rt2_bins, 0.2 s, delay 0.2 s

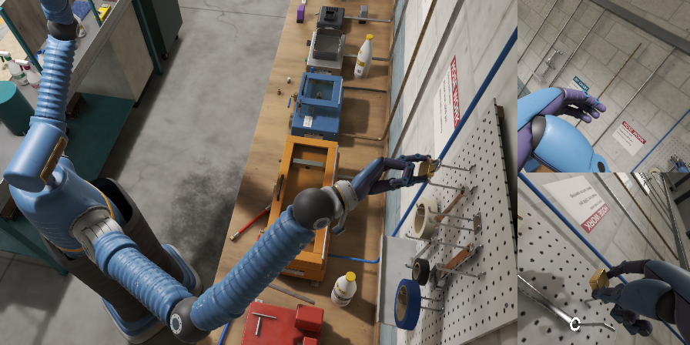R 604 -948 1866, 53 -84 8, 84 54 9, 0, tips 29 73 136, 25 122 139, 7 35 81, -9 31 71. L 432 62 2017, 5 -100 -8, -99 -5 -9, 116, tips 15 27 139, 23 -111 142, 6 -111 142, -11 -112 137. Camera 90 -1053 2594, 33 43 -84, 75 -66 -4

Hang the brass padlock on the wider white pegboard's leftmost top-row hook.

0 128 128 128 127 128 128 255 128 128 128 128 128 128 128 128 128 128 128 128 128 128 128 128 128 128 0 128 128 128 128 128 128 128 128 128 128 128 128
